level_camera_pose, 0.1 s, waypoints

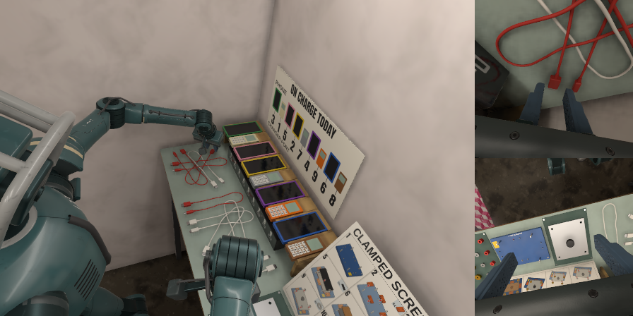R 33 598 223, 0 100 0, -33 0 94, 110. L -33 831 978, 15 91 40, -93 -1 36, 28. Base. Camera 866, 6 67 74, 100 -9 0
R508650306500600500467500594110 L492708494515591540407499536028 B500500500

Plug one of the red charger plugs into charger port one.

L492713494515589542407499536027
